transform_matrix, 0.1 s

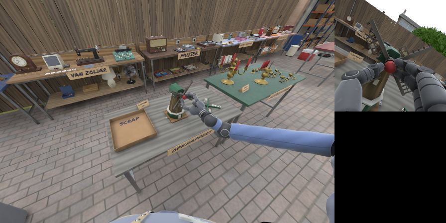R 832 -106 276, 86 51 -1, 45 -76 47, 24, tips 0 -27 176, 15 20 178, -15 20 178. Base. Camera 139 -3 772, 73 4 -68, 5 -100 0
matrix: -0.235 0.451 0.861 0.832 0.412 -0.756 0.508 -0.106 0.880 0.475 -0.008 0.276; gripper: 0.024; thumb: 0.000 -0.027 0.176; index: 0.015 0.020 0.178; middle: -0.015 0.020 0.178
base: 0.000 0.000 0.000

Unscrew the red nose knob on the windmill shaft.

matrix: -0.235 0.451 0.861 0.831 0.413 -0.756 0.509 -0.105 0.880 0.475 -0.008 0.275; gripper: 0.000; thumb: 0.000 -0.009 0.170; index: 0.015 0.008 0.173; middle: -0.015 0.008 0.173
